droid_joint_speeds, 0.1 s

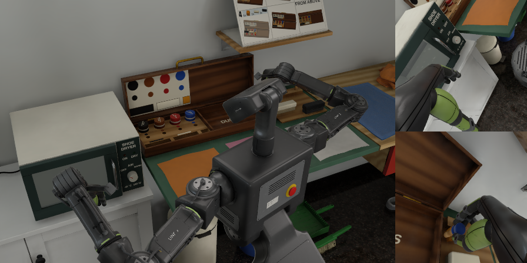R joints 88 91 -68 119 -125 78 -123, 442 -482 130, 24 -15 -96, 83 -48 29, 15, tips 14 30 125, 24 59 126, 6 62 125, -10 42 56, -22 42 51. L joints 89 115 -62 110 124 -93 -42, 234 472 123, -6 6 -100, -70 71 9, 96, tips 15 12 123, 21 -106 124, 4 -106 125, -13 -107 122, -28 -104 102. Torso joints 279. Base. Camera -673 814 1056, 64 -52 -57, -63 -78 0

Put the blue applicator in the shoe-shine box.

[0.02, -0.45, 0.12, 0.18, 0.09, 0.36, 0.12, 0.99, 0.000, 0.000, 0.000, 0.000, 0.000, 0.000, 0.000, 0.000, 0.000, 0.000, 0.000, 0.000, 0.000, 0.000, 0.000, 0.00, 0.00, 0.00, 0.00, 0.00, 0.00, 0.00, 0.00, 0.000, 0.000, 0.000, 0.000, 0.000, 0.000, 0.000, 0.000, 0.000, 0.000, 0.000, 0.000, 0.000, 0.000, 0.000, 0.000, 0.000, 0.000, 0.00]
